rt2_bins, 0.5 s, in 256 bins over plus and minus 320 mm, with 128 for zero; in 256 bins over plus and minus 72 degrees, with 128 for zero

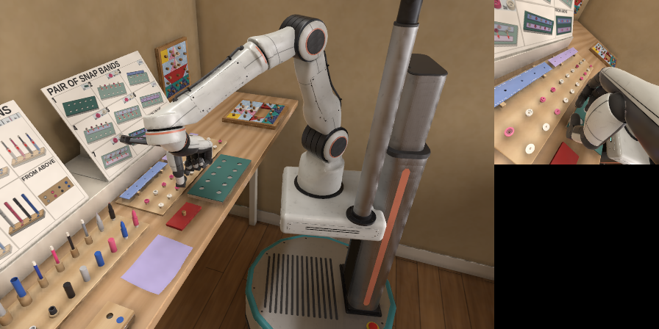R 473 184 53, 1 -7 -100, -6 -100 7, 5, tips 24 48 155, 26 86 157, 9 62 105, -14 58 94, -31 55 85. Base. Camera 192 991 640, 10 -84 -54, -99 -12 0

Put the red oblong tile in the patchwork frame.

0 117 166 125 128 128 120 246 128 128 128 128 128 128 128 128 128 128 128 128 128 128 128 128 128 128
